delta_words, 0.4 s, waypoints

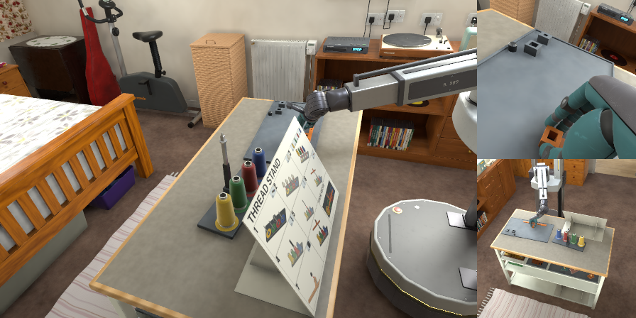R 189 676 1093, -32 94 11, 31 0 95, 17, tips 15 31 122, 24 63 123, 6 63 123, -8 30 76, -18 32 67. Base. Camera 703, -5 59 81, 100 8 0

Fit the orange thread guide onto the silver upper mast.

R up 32 tipaway 0 close 15t502516494i499491498m500491497r500499494l502498494 B500500500
